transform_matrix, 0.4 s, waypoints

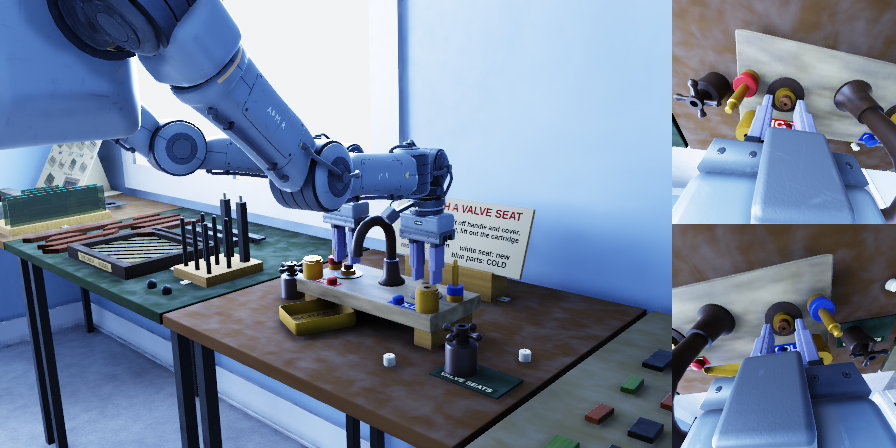R 645 -126 112, 0 0 -100, 0 -100 0, 32. L 645 87 111, 0 0 -100, 0 -100 0, 32. Base. Camera -304 -852 496, 68 70 -23, 71 -70 -4
right matrix: 1.000 -0.005 -0.001 0.645 -0.005 -1.000 -0.001 -0.126 -0.001 0.001 -1.000 0.112; gripper: 0.032
left matrix: 1.000 -0.001 0.000 0.645 -0.001 -1.000 0.003 0.087 0.000 -0.003 -1.000 0.111; gripper: 0.032
base: 0.000 0.000 0.000

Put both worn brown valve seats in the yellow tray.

right matrix: 1.000 -0.004 0.001 0.644 -0.004 -1.000 0.001 -0.125 0.001 -0.001 -1.000 0.099
left matrix: 1.000 -0.001 0.002 0.645 -0.001 -1.000 0.002 0.086 0.002 -0.002 -1.000 0.098
